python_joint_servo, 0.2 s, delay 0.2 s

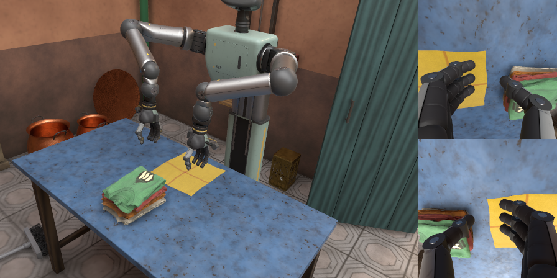R joints 105 32 -120 110 -61 -2 -12, 522 -146 962, 14 4 -99, -99 4 -14, 39, tips 0 -30 145, 23 27 146, 0 27 147, -23 27 147. L joints 97 32 -110 107 -69 -6 -17, 525 136 957, 13 -3 -99, 99 -1 13, 39, tips 0 29 144, 23 -28 146, 0 -27 146, -23 -28 146. Torso joints 806. Base. Camera 1414 865 1716, -70 -52 -48, -62 78 6
right.servo_j([1.840, 0.551, -2.102, 1.915, -1.058, -0.042, -0.213])
right.gripper.move(0.039)
right.move_thumb(0.000, -0.030, 0.145)
right.move_index(0.023, 0.027, 0.146)
right.move_middle(0.000, 0.027, 0.147)
right.move_ring(-0.023, 0.027, 0.147)
left.servo_j([1.696, 0.562, -1.915, 1.861, -1.208, -0.096, -0.300])
left.gripper.move(0.039)
left.move_thumb(0.000, 0.029, 0.144)
left.move_index(0.023, -0.028, 0.146)
left.move_middle(0.000, -0.027, 0.146)
left.move_ring(-0.023, -0.028, 0.146)
torso.move(0.806)
base.move(0.000, 0.000, 0.000)

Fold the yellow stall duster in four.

right.servo_j([1.829, 0.552, -2.083, 1.973, -1.094, -0.061, -0.060])
right.gripper.move(0.034)
right.move_thumb(0.000, -0.025, 0.144)
right.move_index(0.023, 0.024, 0.146)
right.move_middle(0.000, 0.024, 0.146)
right.move_ring(-0.023, 0.025, 0.146)
left.servo_j([1.682, 0.536, -1.899, 1.858, -1.234, -0.100, -0.171])
left.gripper.move(0.030)
left.move_thumb(0.000, 0.022, 0.143)
left.move_index(0.023, -0.023, 0.146)
left.move_middle(0.000, -0.023, 0.146)
left.move_ring(-0.023, -0.024, 0.146)
